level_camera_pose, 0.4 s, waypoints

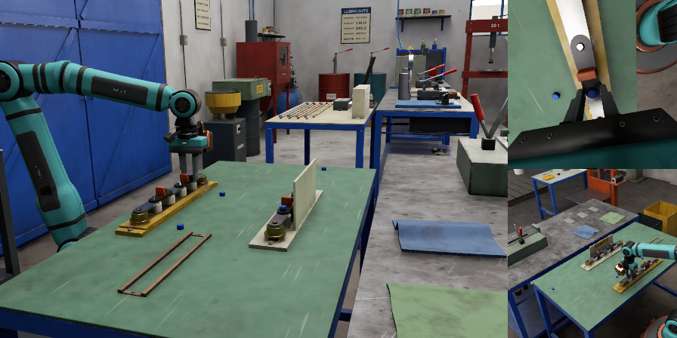R -208 362 1422, 0 100 0, -95 0 31, 28. Base. Camera 429, 0 24 97, 100 2 0
R448590606500600500405500531028 B500500500

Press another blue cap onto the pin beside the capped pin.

R448588606
